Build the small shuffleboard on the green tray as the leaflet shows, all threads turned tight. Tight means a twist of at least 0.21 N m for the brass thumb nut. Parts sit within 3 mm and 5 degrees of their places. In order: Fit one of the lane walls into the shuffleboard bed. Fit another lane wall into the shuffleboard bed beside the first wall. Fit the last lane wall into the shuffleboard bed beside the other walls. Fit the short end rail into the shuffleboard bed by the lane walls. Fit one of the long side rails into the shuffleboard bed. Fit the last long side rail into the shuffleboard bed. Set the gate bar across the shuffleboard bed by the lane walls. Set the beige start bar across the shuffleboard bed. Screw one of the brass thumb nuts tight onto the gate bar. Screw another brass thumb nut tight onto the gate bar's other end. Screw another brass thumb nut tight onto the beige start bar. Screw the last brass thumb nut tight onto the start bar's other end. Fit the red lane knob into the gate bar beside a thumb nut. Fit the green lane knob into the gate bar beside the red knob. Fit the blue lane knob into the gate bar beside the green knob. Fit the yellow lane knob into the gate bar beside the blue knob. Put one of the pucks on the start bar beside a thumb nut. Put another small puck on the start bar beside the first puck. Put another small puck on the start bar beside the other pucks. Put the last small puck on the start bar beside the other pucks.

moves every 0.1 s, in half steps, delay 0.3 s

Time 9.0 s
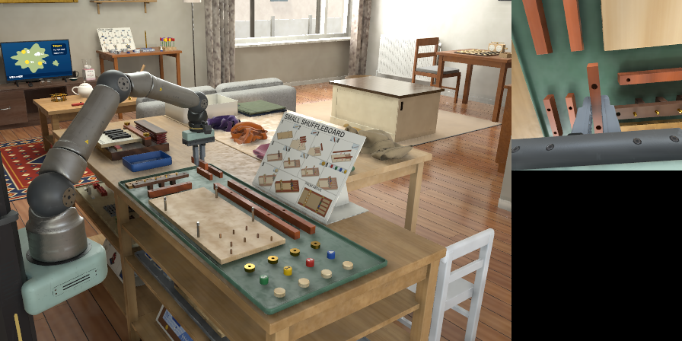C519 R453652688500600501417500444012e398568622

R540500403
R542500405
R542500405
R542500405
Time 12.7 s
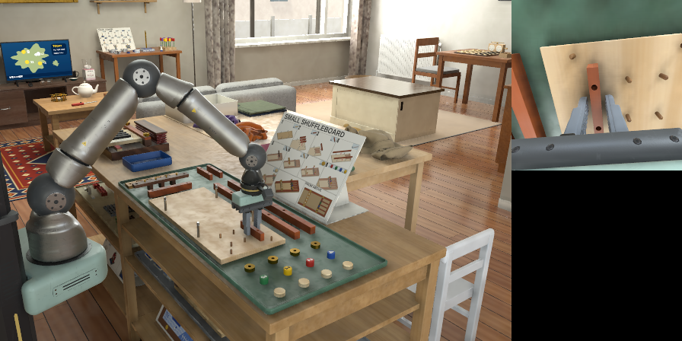C519 R501668581499600501417500444024e429555582

R500466503
R496436511
R485434543
R475452578501500502505
R468470598
R465486600504500502500
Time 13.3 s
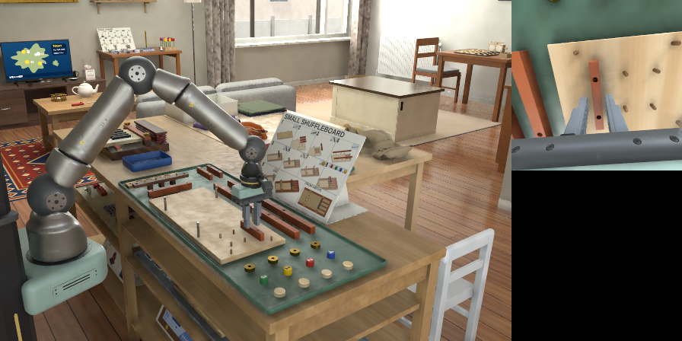C519 R500660582499600501417500444024e425552581

R464496603
R464498603504500502500
R464500606
R465500605502500503500
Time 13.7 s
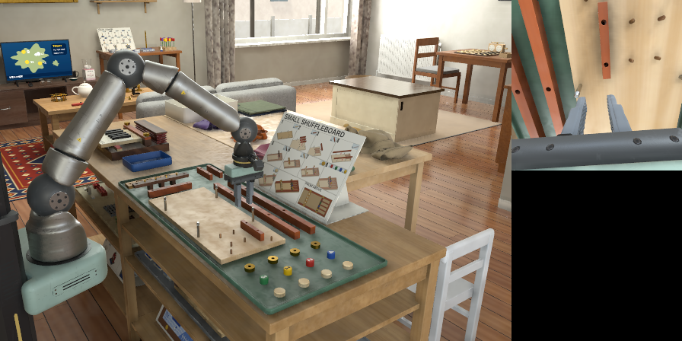C519 R494653602498600503417500444029e417549586

R463500604
R464500603503500500500
R465498605504500502500
R465500605504500502500
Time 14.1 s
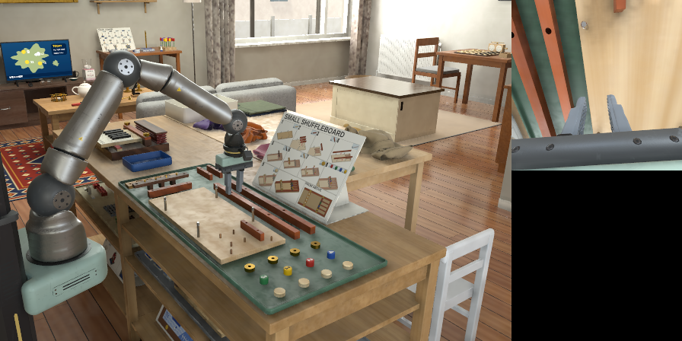C519 R485653626497600505417500444029e413551594

R464500603504500502500
R463500604504500502500
R465500605
R463500604503500500500
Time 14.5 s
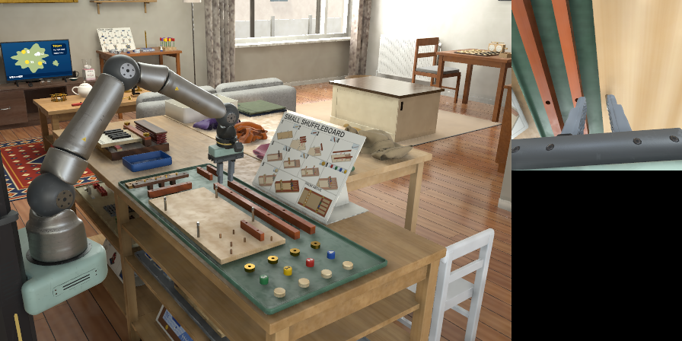C519 R477652649495600507417500444029e410555603

R464500603504500502500
R464500603504500502500
R465502605504500502500
R465502605504500502500
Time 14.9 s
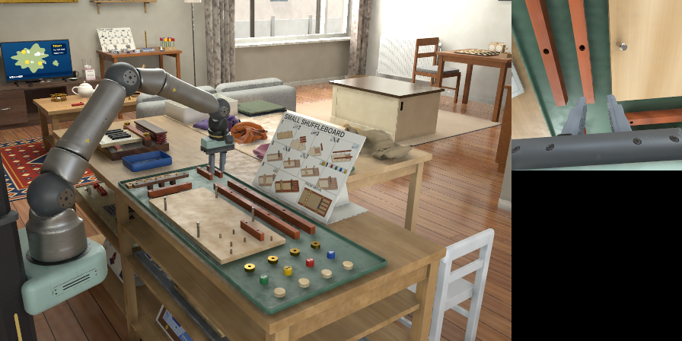C519 R468652672494599508417500444029e407562612

R464508603
R467518596503500500500
R474530576504500502500
R482536553
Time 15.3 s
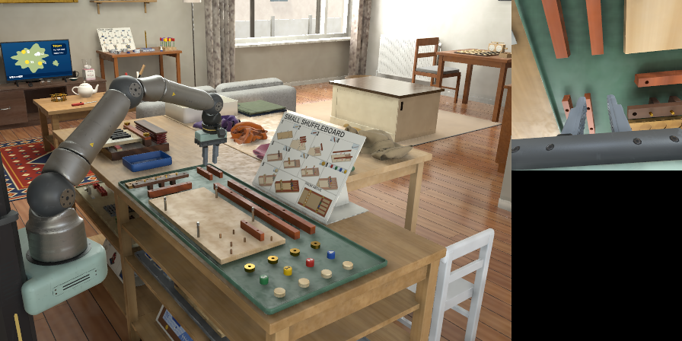C519 R460653696492599511417500444029e407574622

R492524526
R498510507
R500500500
hold
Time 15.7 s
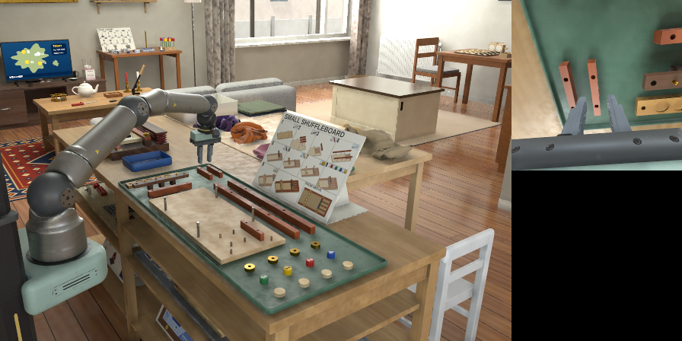C519 R454658713491599512417500444029e409590631

R500504500
R502518499
R503536500
R503544500502498499500
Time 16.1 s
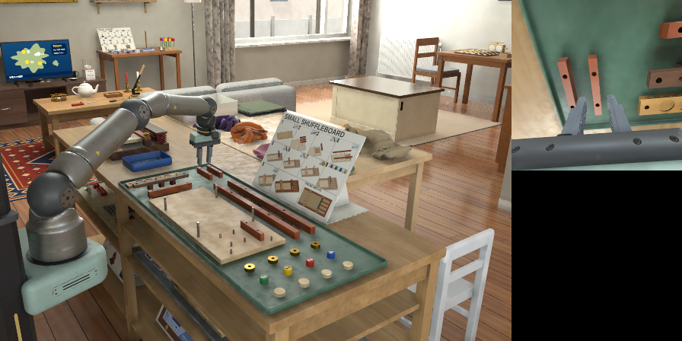C519 R453660714491599512417500444029e409591631

R500540500
R500530500
R501522502
R500512500
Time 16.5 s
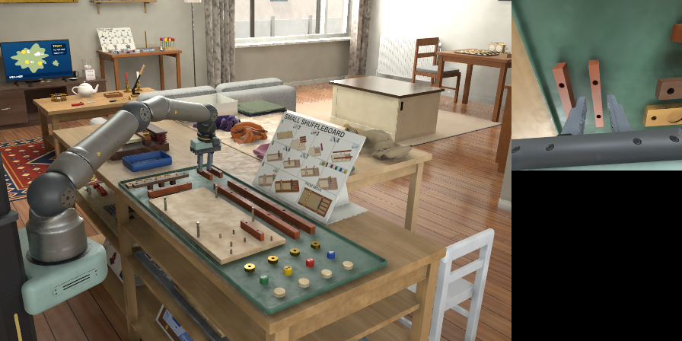C519 R454667714491599513418500443029e409593632

hold
hold
R500500500500500500471
hold
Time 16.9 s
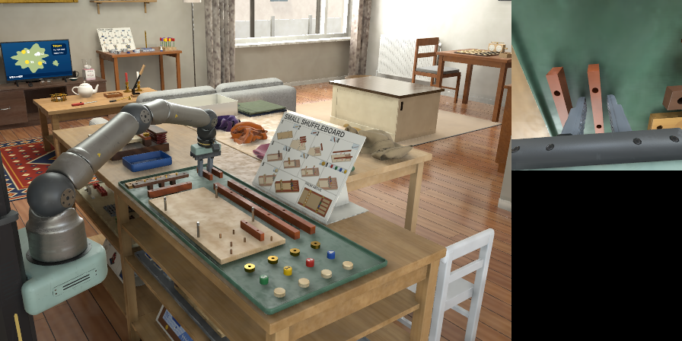C519 R453671714492599513418500443029e409595633

hold
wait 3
R501468494
R504436485
R510426460
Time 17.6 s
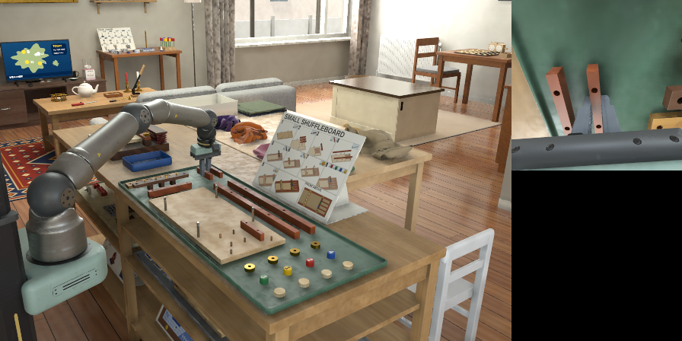C519 R453671714492599513418500443012e409595633

R519436434
R523452413
R524470405
R525486399
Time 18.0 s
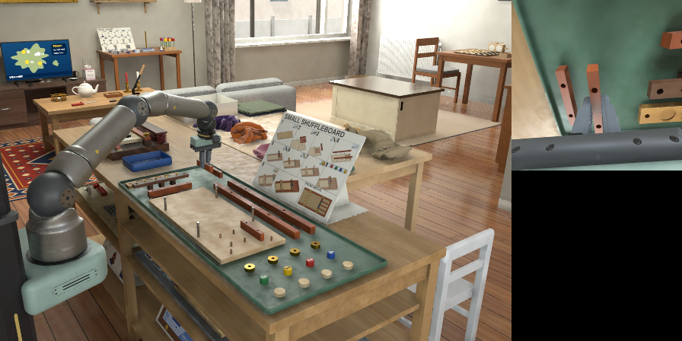C519 R455661710492599513418501443012e408586629

R526494397
R527500398e496452458
R527500398e499460458
R527500398
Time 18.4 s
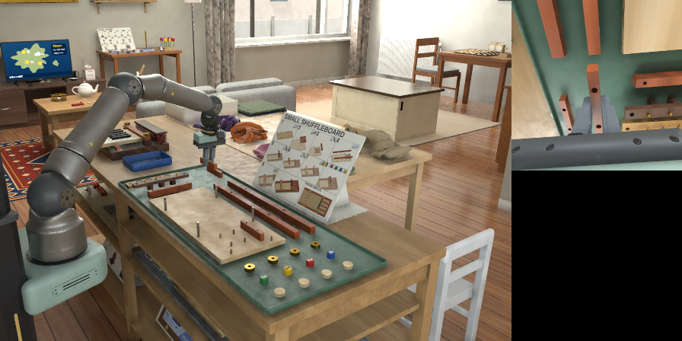C519 R461653689492599514418501443012e407567618

R529500397
R527500398
R527500398
R527500398
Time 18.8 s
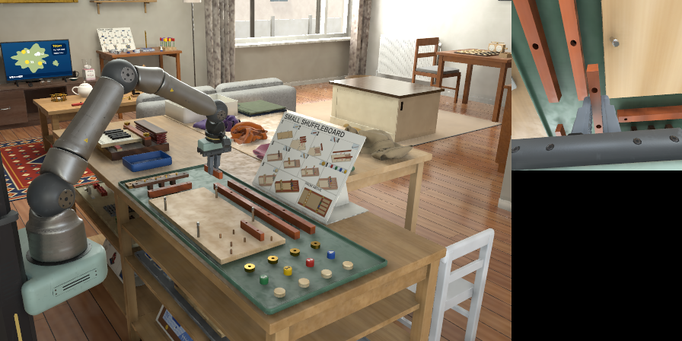C519 R467653666492599514418501443012e407557607

R529500397
R527500398
R527500398
R527500398
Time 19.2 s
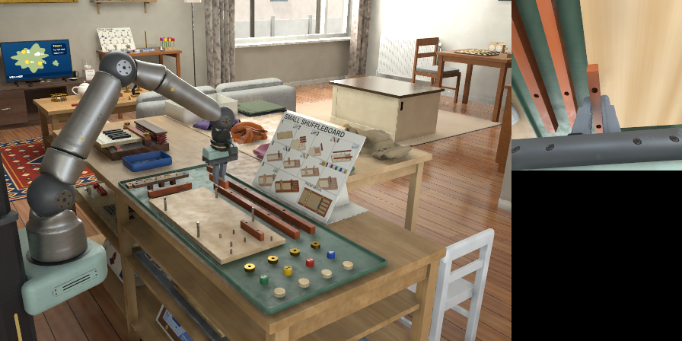C519 R473653643492599513418501443012e409551597

R526500397
R527500398
R527502398
R527504398
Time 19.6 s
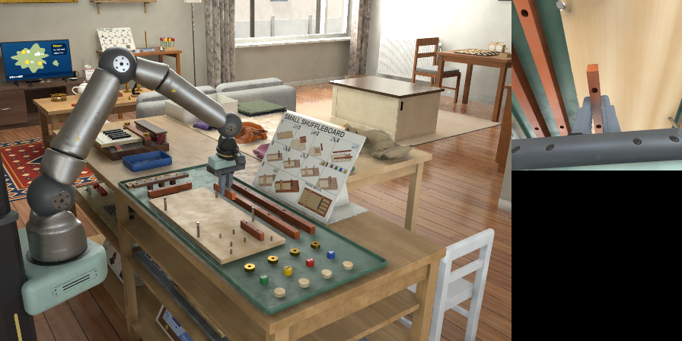C519 R480653620492599513418501443012e412547588

R527504398
R527512401
R524524408
R519536431
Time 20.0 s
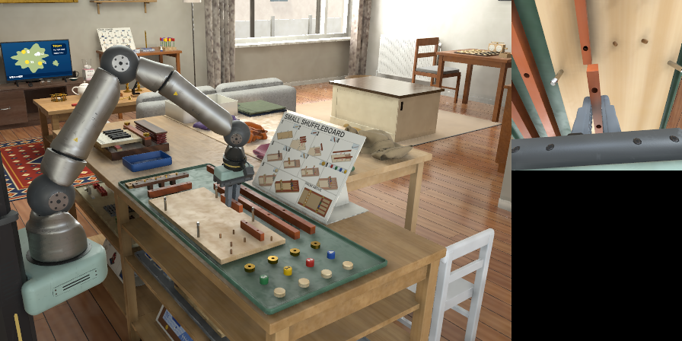C519 R486654597492599513418501443012e416546580

R512542456
R505528479
R501510494
hold
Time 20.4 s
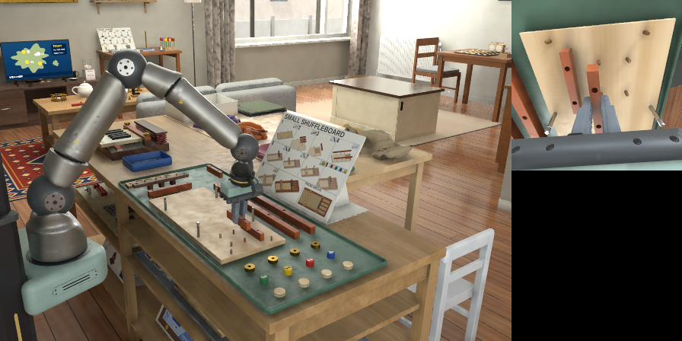C519 R491659578491599513418500443012e423548574

hold
R498504501
R497512500500502500500
R497516500
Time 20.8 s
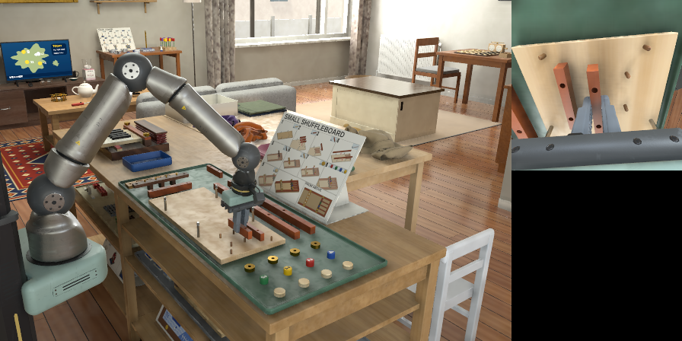C519 R492663575492599513418500443012e425550574

R499516498
R500516500
R500516500
hold
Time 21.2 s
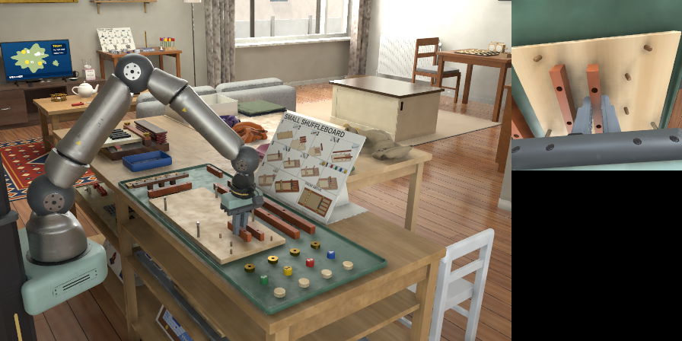C519 R492665575492599513417500444012e426550574

R500504500
hold
hold
R500504500500500500512
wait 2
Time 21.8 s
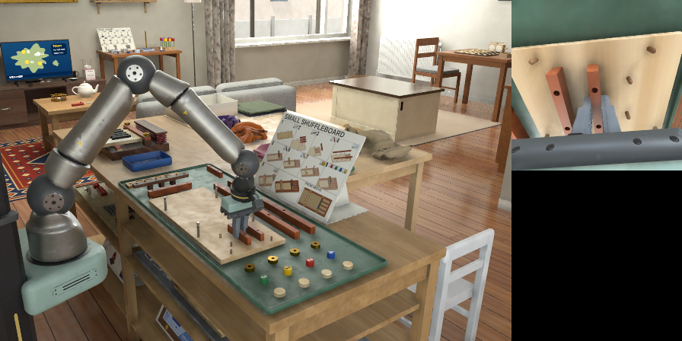C519 R492667575492599513417500444012e427551574

hold
hold
hold
R501468502
R500438510
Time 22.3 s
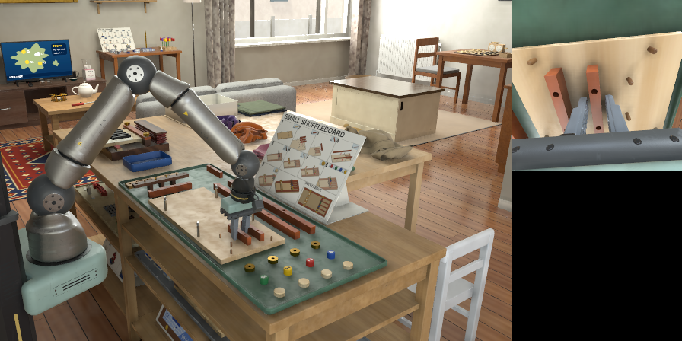C519 R492668575492599513417500444024e428552574

R491434542501500502500
R486450575504500505505
R484470596505500504500
R481484603505500504500
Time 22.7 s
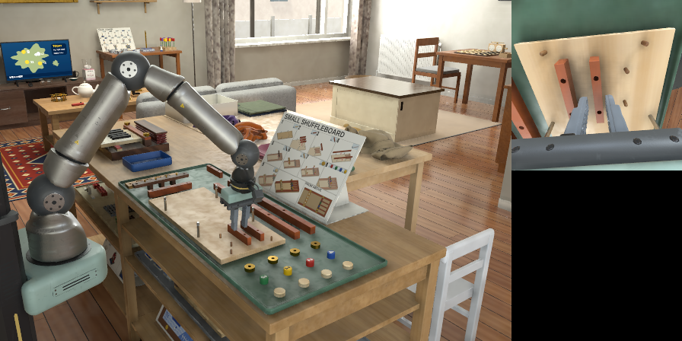C519 R491659577492599513417501444024e424549574

R478494605505500504500
R481498606505500504500
R481500606505500504500
R481500606505500504500
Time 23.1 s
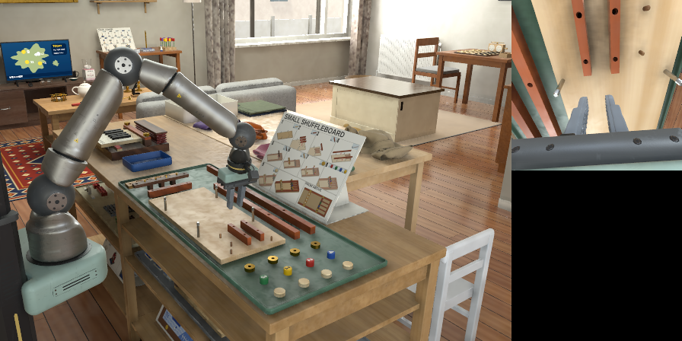C519 R487653599489598517417500444029e418547578

R481498606507500502500
R481500606507500502500
R481500606505500504500
R481500606505500504500
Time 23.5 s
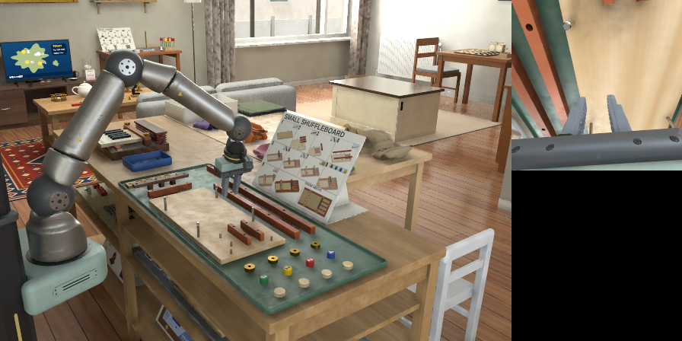C519 R482653622486597520417500444029e417549586

R481500606507500502500
R481500606507500502500
R481500606505500504500
R480498604505500504500
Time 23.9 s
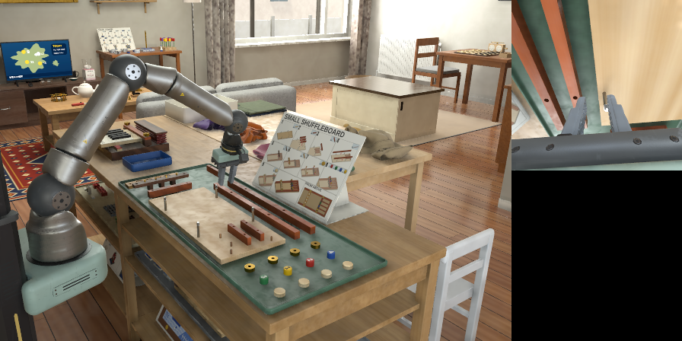C519 R478653646483596524417500444029e416553594

R480498604507500502500
R481500606507500502500
R481500606507500502500
R483500605507500502500
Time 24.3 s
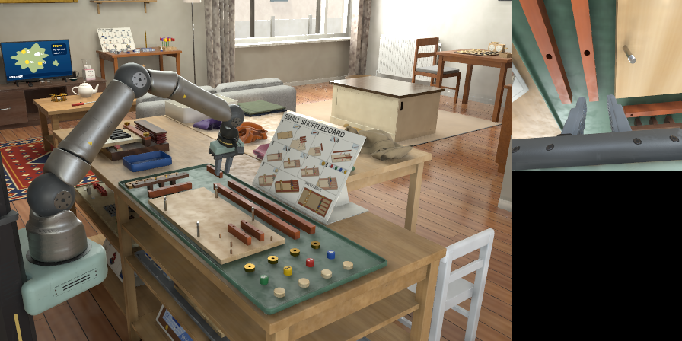C519 R473652670481594528417500444029e417560604

R481500606505500504500
R481504606506500505500
R481510603508500504500
R483516599507500502500
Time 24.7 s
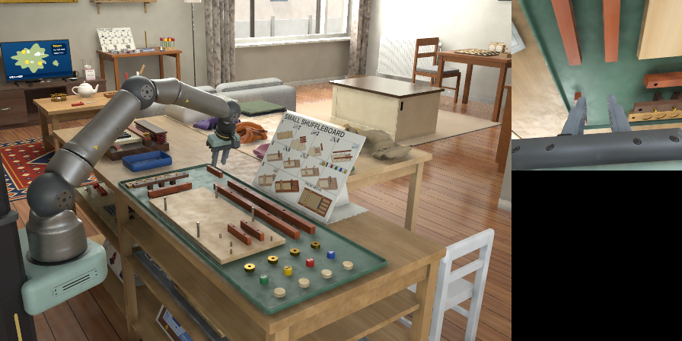C519 R469652693479592531417500444029e418571613

R487528577
R492536550503500500500
R496524525
R499508508503502500500
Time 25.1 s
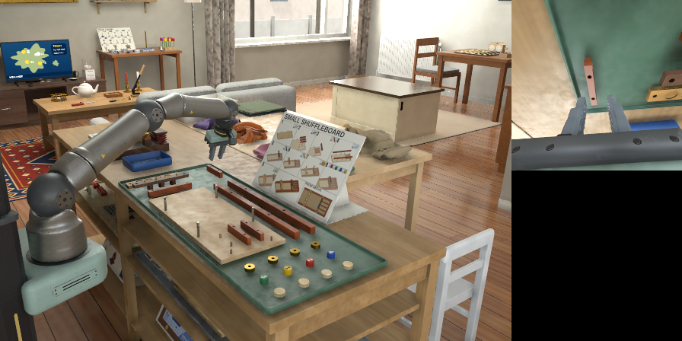C519 R464655716476591535417499444029e421590624

hold
hold
hold
hold
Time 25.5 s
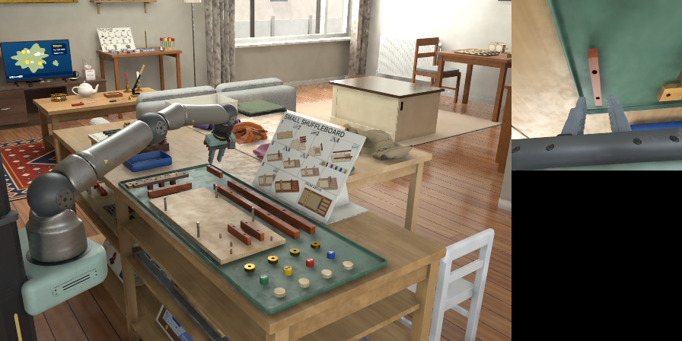C519 R463659720476590536417500444029e423601627

R502520499500498500500
R502538499
R500544500
R499538498
R500532500
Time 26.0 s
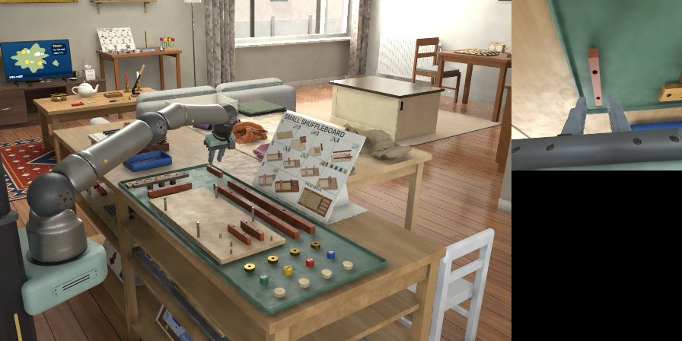C519 R463661720476590536417500444029e423601627

R500522500
R500510500
R500502500
R500500500500500500471
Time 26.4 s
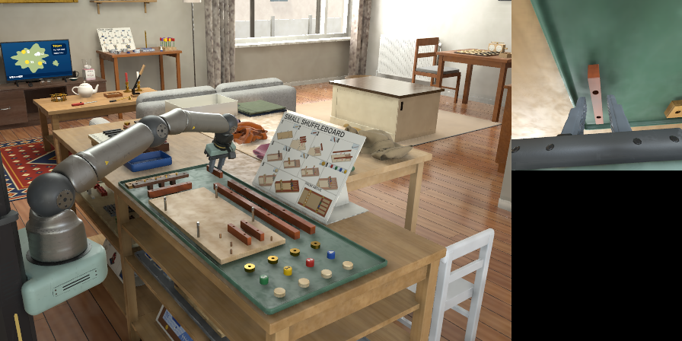C519 R463669720475590536417500444029e423604628

hold
hold
hold
hold
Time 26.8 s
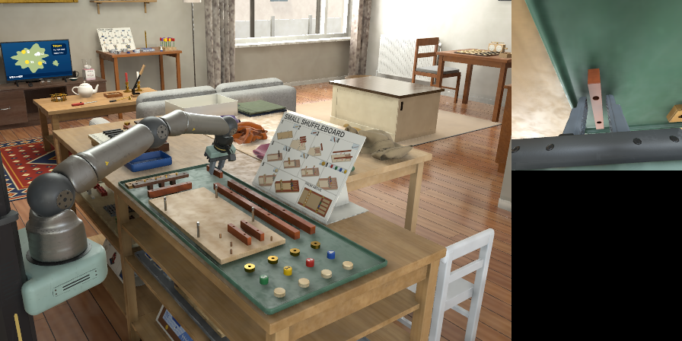C519 R463671720475590536417500444012e423604628

hold
R501468494
R502438486
R503428460
R509436434
R510448413
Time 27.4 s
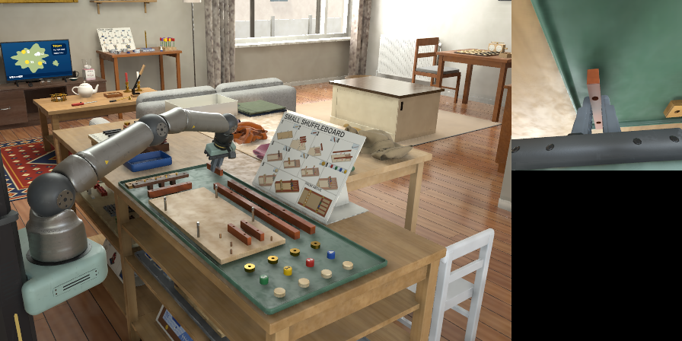C519 R463666719475590536417500444012e423602627

R512472405e483408453
R511488400
R511494397
R515498395
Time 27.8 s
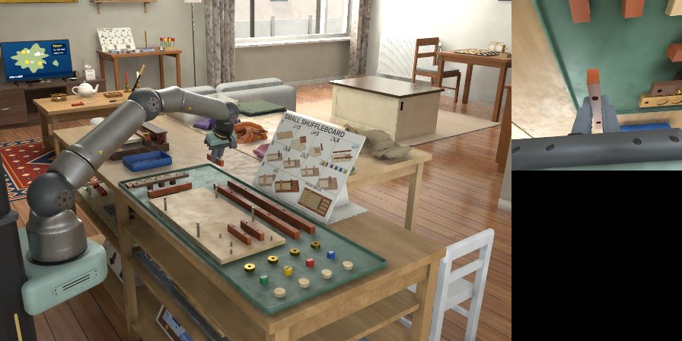C519 R465654703475590537417500444012e420581619

R513500396
R513500396
R513500396
R511500397
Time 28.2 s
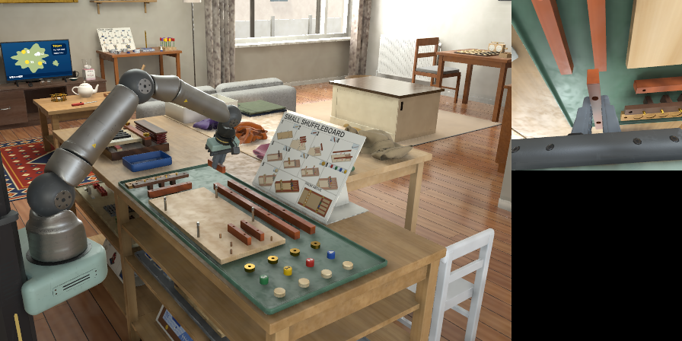C519 R468652680476590537417500444012e418565608

R513500399
R514500398
R513500396
R511500397
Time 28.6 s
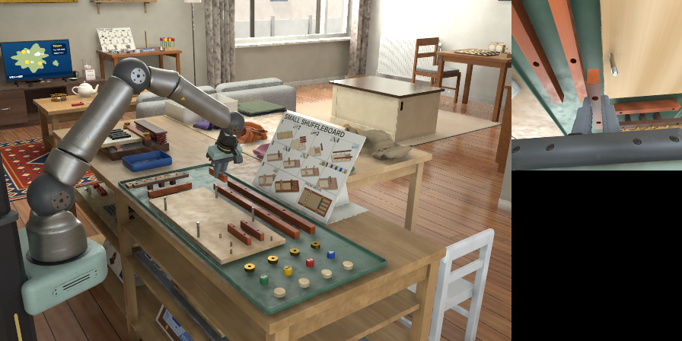C519 R471652657476590536417500444012e418556597

R511500397
R513500396
R513500396
R513500399
